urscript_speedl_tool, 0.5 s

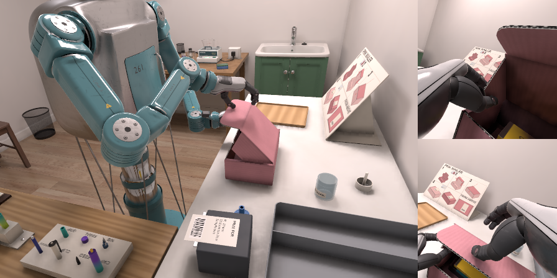R 87 338 803, 35 86 37, 93 -33 -14, 51, tips 16 16 124, 21 82 125, 4 82 125. L 143 458 881, 79 29 -54, -61 38 -69, 0, tips 16 -37 124, 20 -54 126, 5 -48 124. Base. Camera 553, -3 50 86, 100 6 0

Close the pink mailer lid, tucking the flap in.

speedl(in_tool([-0.039, -0.002, 0.081, 0.24, -0.19, 0.11]), a=5) # right
rq_move(99) # right
set_thumb([-0.003, -0.010, 0.001]) # right
set_index([0.000, 0.000, 0.000]) # right
set_middle([0.000, 0.000, 0.000]) # right
speedl(in_tool([0.000, 0.000, 0.000, 0.00, 0.00, 0.00]), a=5) # left
rq_move(255) # left
set_thumb([0.000, 0.000, 0.000]) # left
set_index([-0.001, 0.003, -0.002]) # left
set_middle([0.000, 0.000, 0.000]) # left
set_base([0.000, 0.000, 0.000])
